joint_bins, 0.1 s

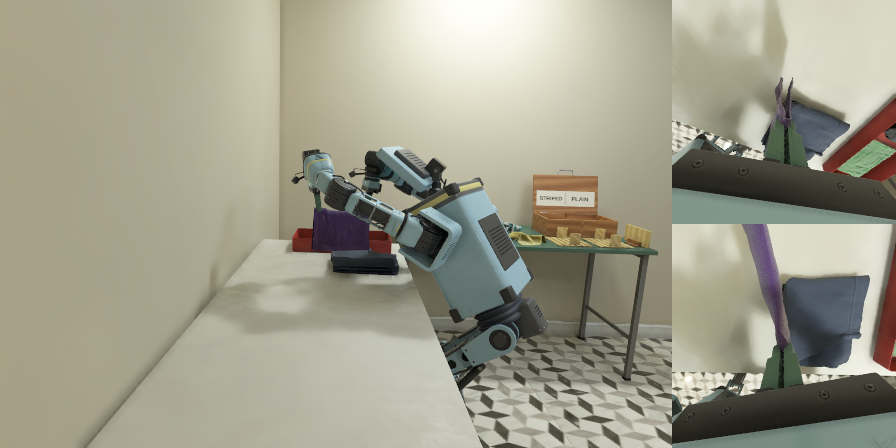R joints 144 7 -71 91 -74 104 46, 431 40 286, 11 10 -99, 68 -73 0, 3. L joints 148 24 -90 61 -65 111 -94, 579 178 287, -12 -9 -99, 69 -73 -2, 3. Torso joints 315. Base. Camera -530 1817 597, 52 -83 -19, -85 -53 3

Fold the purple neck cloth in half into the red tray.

128 128 128 128 128 128 128 0 128 128 128 128 128 128 128 0 128 135 114 125
